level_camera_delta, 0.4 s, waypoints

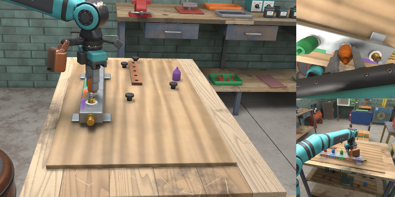R -159 435 1103, 0 100 0, 54 0 -84, 31. Camera 525, 2 40 92, 100 -5 0

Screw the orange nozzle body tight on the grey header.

R501500500500568500494
